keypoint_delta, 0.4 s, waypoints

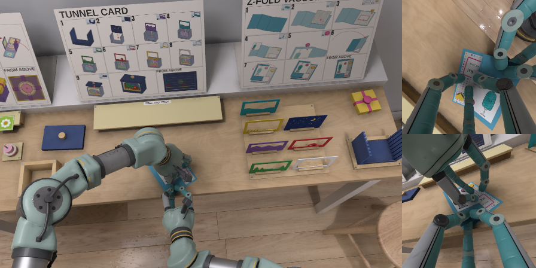R -82 1053 261, -18 42 89, 68 71 -20, 3, tips 0 -7 146, 9 4 146, -11 4 148. L -70 1056 334, 25 97 7, -20 12 -97, 19, tips 0 17 146, 15 -9 147, -15 -9 147. Base. Camera 1081, 0 92 39, 100 0 0

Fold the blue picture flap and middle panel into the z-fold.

R500498502495493501507506497t500494500i503502500m498503499 L500503499498500497500499505t500505503i500500500m500500500 B500500500
